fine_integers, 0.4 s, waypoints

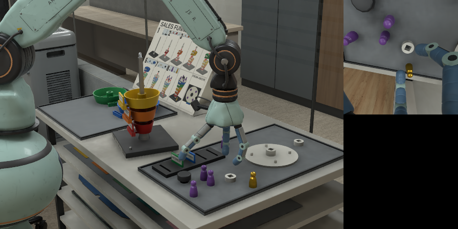R 396 -301 858, 0 0 -100, 97 -24 0, 103, tips 0 -111 126, 29 17 147, -30 17 147. Base. Camera -327 -1188 1389, 51 79 -34, 83 -55 -3
39609,-30147,85829,-24768,-19306,46,10340,0,-11092,12636,2931,1695,14672,-2973,1717,14701,0,0,0

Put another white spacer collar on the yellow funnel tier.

40035,-30099,80394,-24791,-19322,-69,10303,0,-11216,12630,2980,1706,14666,-2946,1688,14693,3,5,5
